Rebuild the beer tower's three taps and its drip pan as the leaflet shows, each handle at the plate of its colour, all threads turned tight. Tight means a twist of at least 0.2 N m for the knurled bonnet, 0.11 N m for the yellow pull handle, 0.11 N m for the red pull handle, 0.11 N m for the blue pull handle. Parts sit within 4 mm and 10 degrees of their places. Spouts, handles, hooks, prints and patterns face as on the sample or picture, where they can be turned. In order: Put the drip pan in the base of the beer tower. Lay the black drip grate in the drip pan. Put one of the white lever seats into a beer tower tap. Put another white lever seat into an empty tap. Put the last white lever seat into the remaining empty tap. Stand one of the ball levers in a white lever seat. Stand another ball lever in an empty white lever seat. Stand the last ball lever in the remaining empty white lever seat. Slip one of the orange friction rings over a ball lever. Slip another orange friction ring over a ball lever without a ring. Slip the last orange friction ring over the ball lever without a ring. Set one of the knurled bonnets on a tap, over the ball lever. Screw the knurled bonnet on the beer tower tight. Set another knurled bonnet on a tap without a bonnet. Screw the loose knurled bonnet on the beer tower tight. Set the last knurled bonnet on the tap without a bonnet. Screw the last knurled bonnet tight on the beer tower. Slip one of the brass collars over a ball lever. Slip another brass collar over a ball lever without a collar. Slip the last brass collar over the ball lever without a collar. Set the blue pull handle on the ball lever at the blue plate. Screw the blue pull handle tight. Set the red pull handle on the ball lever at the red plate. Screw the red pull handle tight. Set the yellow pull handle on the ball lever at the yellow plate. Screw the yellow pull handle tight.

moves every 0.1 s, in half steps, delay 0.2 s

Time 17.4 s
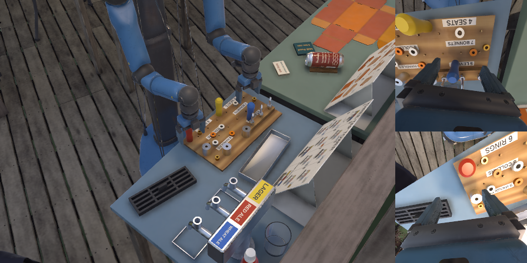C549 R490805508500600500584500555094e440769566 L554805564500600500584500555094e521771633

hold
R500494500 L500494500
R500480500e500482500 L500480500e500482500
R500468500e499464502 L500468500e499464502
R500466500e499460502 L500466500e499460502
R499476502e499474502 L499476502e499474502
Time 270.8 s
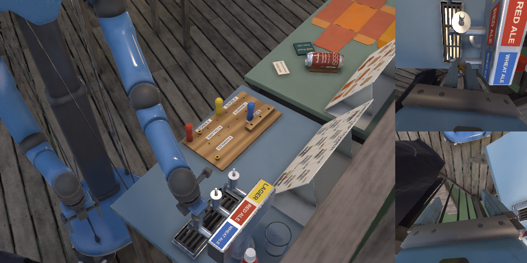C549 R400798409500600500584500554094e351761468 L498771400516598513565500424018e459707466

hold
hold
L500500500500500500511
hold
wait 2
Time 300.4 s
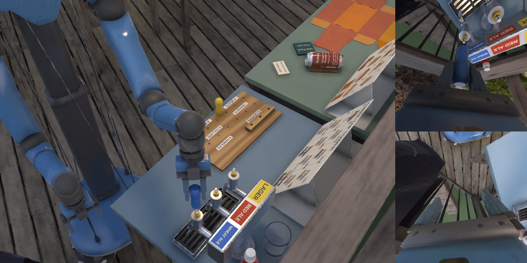C549 R400798409500600500584500554094e351761468 L497742397503591459600500505036e462729481

L500516500
L500510500
L499508502
hold
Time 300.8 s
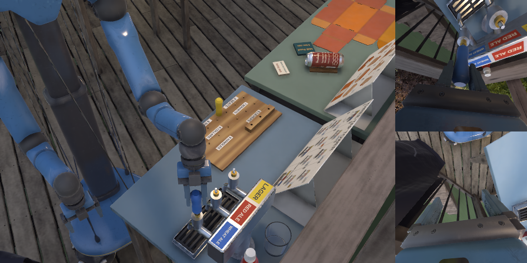C549 R400798409500600500584500554094e351761468 L497750397502591459600500505036e461732483

hold
L500498500
hold
hold
hold
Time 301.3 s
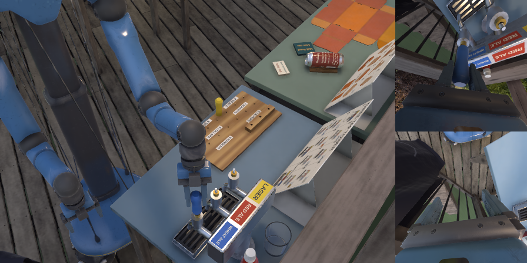C549 R400798409500600500584500554094e351761468 L497751397503591459600500505036e461733484

L500506500
L500512500
L499514502
L499510502500500500510
L500506500500500500504
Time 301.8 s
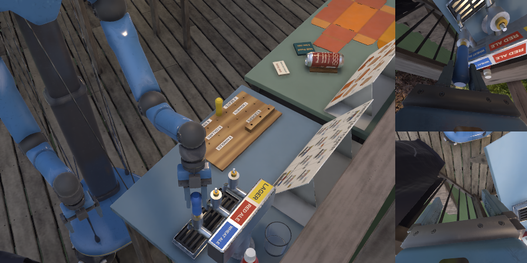C549 R400798409500600500584500554094e351761468 L497753397503591459600500505036e460733484

hold
hold
L500500500502500501500
L499500502515500500500
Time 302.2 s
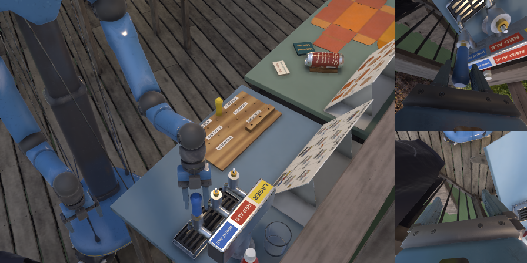C549 R400798409500600500584500554094e351761468 L497754397502591459600500505047e460733484

L498502504530500502500
L498502505536500503500
L499500506537500501500
L500500504537500501500
